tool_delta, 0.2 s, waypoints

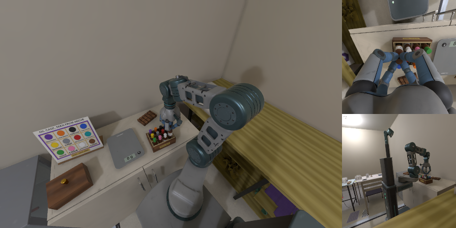R -5 551 446, 0 100 0, -95 0 30, 11, tips 0 -14 157, 15 0 157, 0 16 157, -16 0 157. Base. Camera 710, 0 71 70, 100 0 0

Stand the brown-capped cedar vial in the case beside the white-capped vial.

R500500501500500500489t500526483i464500472m500462471r538500471 B500500500
